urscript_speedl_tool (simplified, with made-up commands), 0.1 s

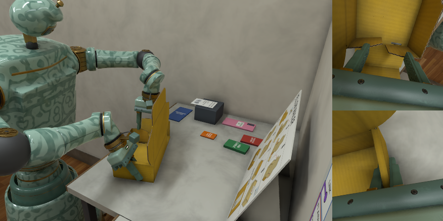R -84 532 617, 52 84 -12, -22 0 -98, 9. L -67 477 831, -9 99 -6, -97 -7 23, 69. Base. Camera 1335, 0 43 90, 100 -1 0

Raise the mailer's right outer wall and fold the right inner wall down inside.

right: speedl(in_tool([0.000, 0.000, 0.000, 0.00, 0.00, 0.00]), a=5)
right: rq_move(255)
left: speedl(in_tool([0.000, 0.000, 0.000, 0.00, 0.00, 0.00]), a=5)
left: rq_move(94)
set_base([0.000, 0.000, 0.00])
